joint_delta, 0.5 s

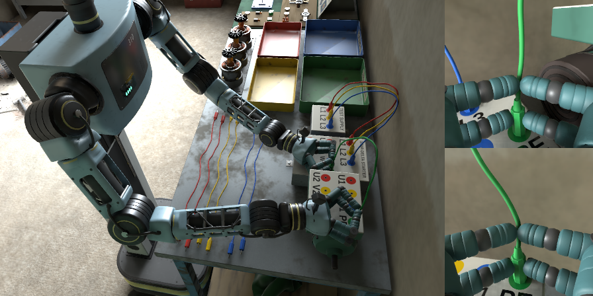R joints 21 18 -16 79 32 -7 83, 707 -216 208, 98 22 -3, 22 -97 -5, 0, tips 19 -9 107, 19 7 106, -19 11 106, -19 -11 107. L joints 28 2 -37 50 17 16 86, 667 2 99, 89 -46 -2, -46 -88 -7, 0, tips 19 8 106, 19 -7 106, -19 -12 107, -19 11 106. Torso joints 782. Base. Camera 539 -645 894, -20 63 -75, 97 20 -9

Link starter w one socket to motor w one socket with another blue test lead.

R497499500502499505499520t500491503i500512503m500507503r500494502 L495500502503499504497520t500509503i500488503m500494503r500508503
